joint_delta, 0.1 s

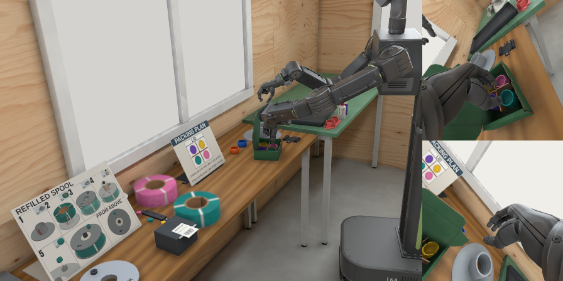R joints 35 13 -33 101 1 -80 35, 613 -92 238, 26 0 -97, 97 0 26, 18, tips 13 24 105, 20 55 105, 5 55 106, -8 34 56, -18 33 50. L joints 66 27 -93 68 108 -40 -59, 557 49 85, 6 -4 -100, -13 99 -4, 23, tips 13 -21 104, 20 -58 105, 5 -57 105, -8 -33 56, -17 -32 50. Torso joints 729. Base. Camera 306 1891 871, 27 -88 -38, -96 -26 -7

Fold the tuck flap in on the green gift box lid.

R500500500500500500500501t500500500i500500500m500500500r500500500l500500499 L517548492536527513606497t500500501i500502500m500502500r500499500l500500500 B500500500
